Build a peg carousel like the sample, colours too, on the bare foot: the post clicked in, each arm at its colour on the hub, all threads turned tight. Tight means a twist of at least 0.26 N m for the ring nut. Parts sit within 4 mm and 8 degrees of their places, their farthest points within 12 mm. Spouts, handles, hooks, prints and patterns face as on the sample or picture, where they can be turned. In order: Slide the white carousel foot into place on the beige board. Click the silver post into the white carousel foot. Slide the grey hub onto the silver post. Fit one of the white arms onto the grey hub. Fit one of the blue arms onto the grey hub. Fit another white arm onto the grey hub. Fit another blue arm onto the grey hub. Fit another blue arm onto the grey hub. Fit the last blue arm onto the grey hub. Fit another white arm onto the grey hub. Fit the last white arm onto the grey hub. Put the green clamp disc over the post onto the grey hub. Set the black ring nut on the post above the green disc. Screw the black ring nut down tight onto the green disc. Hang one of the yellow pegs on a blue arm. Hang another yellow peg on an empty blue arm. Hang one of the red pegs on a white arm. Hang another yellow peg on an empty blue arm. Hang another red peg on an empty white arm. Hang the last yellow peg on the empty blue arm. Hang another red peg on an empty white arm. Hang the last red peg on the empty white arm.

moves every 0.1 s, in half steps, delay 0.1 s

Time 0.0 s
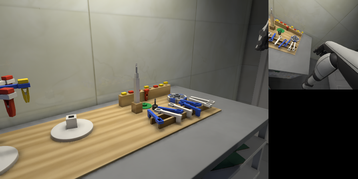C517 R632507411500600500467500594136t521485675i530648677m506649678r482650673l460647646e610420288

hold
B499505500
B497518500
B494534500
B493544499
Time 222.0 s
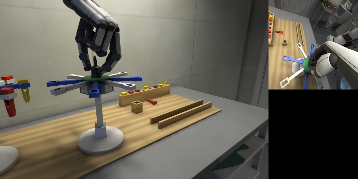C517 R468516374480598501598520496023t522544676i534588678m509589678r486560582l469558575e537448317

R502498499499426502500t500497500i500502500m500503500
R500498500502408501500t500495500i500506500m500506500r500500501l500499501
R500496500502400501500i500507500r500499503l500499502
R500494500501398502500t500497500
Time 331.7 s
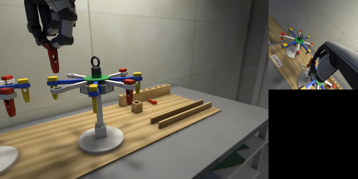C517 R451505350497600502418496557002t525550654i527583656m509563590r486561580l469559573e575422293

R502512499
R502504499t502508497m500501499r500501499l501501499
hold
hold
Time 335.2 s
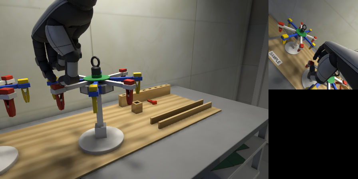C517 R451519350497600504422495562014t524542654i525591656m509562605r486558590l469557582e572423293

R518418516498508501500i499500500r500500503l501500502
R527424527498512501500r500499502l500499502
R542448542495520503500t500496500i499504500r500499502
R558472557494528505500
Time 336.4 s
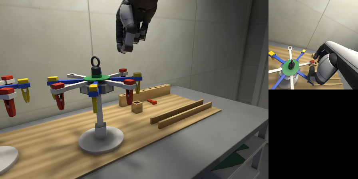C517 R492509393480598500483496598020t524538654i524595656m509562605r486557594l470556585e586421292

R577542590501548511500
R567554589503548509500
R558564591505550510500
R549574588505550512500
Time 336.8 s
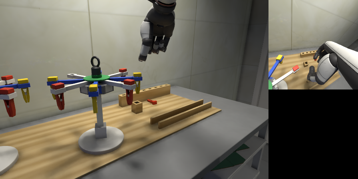C517 R506521413472596509519496598020t524538654i524595656m509562605r486557594l470556585e581422299

R540580583507550512500
R534586581507550511500
R528588580510548509500
R528588580510548507500
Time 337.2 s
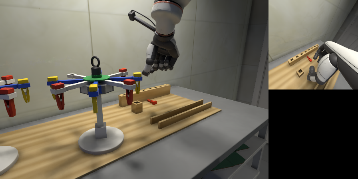C517 R513538432469592522552497585020t524538654i524595656m509562605r486557594l470556585e571429315

R527588577512548508500
R524584572512546508500
R520576565510542507500
R514558550511532505500
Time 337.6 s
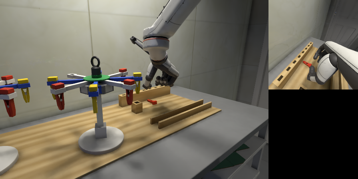C517 R519556449473589538578497563020t524538654i524595656m509562605r486557594l470556585e560441332

R510546535508522502500
R506540521506514502500
R503534509
R502530501
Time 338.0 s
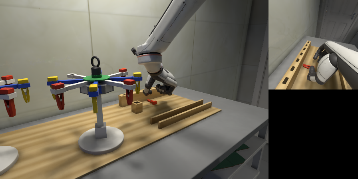C517 R520565455477587544584496553020t524538654i524595656m509562605r486557594l470556585e556449339

R501518498
R501508498500502500500
hold
hold
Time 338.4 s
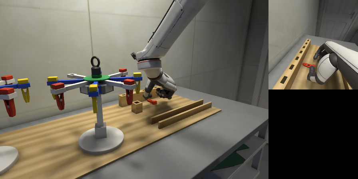C517 R520568455477587544585496553020t524538654i524595656m509562605r486557594l470556585e555451340

hold
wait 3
R503514497502502501500
R503530497502504501500
R501536496502504501500
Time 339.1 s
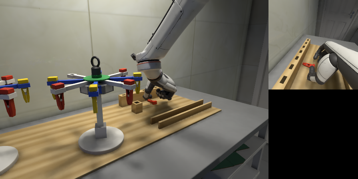C517 R521571455478587545586495551020t524538654i524595656m509562605r486557594l470556585e554453341

R501530496
R503524497500502500500
R503520497
R501512498
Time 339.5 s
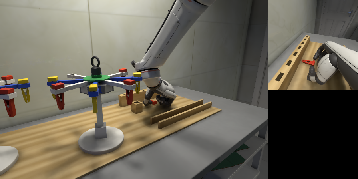C517 R521577454478586546587495550020t524538654i524595656m509562605r486557594l470556585e552456343

hold
hold
Rt500504501i500498500
Rt500506501i501492500
Ri501490501
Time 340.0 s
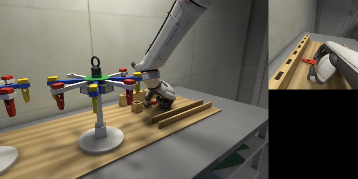C517 R520578454478586545586495550017t524540654i524594656m509562605r486557594l470556585e552456343

Rt500503500i501495500
Ri501496500
Ri500498500
Rt500503500
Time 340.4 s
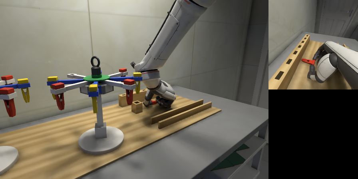C517 R520578454478586545586496550010t525543655i525587657m509562605r486557594l470556585e552456343

Rt500501500i500498499r500500499l500500499
Rt500504498i501495497m500500497r500500496l500500497
Rt500507497i501492496m500499495l501500496
Rt500508497i501492496r500500496l501501496
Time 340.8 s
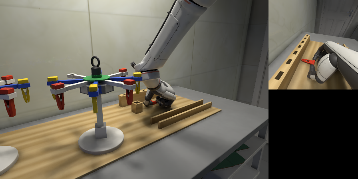C517 R520578454478586545586495550009t525544654i525585656m509562603r486557592l470556583e552456343

Rt500509497i501492497m500500495r500500496l501501496
Rm500500495r500500496
Rm500500496r500501496l500501497
Rm500500496r500501496l500501497
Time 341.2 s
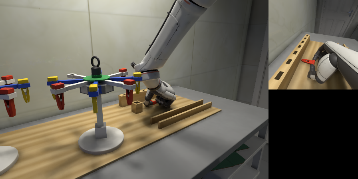C517 R520578454478586545586495550007t525544654i525584656m509561596r486557586l470557578e552456343

R502494499m500500496r499501496l500501497
R502476501m500500496r499501496l500501497
R502452501t500507498i501493497m500501497l500501497
R502428501t501506498m500501497r500502498
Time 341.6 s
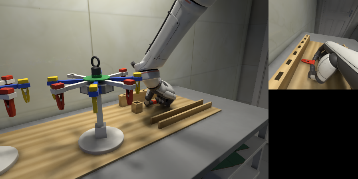C517 R520575455478586546586495550007t524544654i525584656m509561592r486558582l469559574e553454341

R501420498t501503499i501496499m500502498r500502498l500501498
R495424494498496499500t501504499l500500499
R488436490494492498500t500505498i501495498r499502499
R477446485491486495500t500506498i501494497
